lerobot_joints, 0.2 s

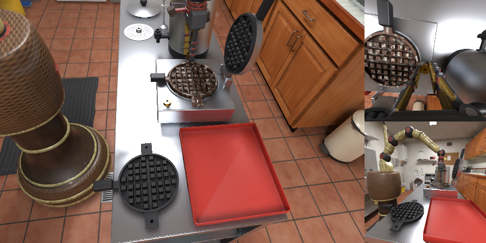R joints 17 36 26 68 1 50 -9, 702 -204 929, 1 1 -100, 14 99 1, 26. Torso joints 261. Camera 361 -826 1445, 29 51 -81, 92 -39 8
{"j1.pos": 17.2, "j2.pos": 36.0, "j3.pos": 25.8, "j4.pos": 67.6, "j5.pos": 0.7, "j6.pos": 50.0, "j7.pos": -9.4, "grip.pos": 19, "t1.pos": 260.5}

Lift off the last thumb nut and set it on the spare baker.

{"j1.pos": 17.1, "j2.pos": 35.8, "j3.pos": 26.0, "j4.pos": 67.8, "j5.pos": 0.7, "j6.pos": 49.7, "j7.pos": -37.3, "grip.pos": 13, "t1.pos": 260.5}
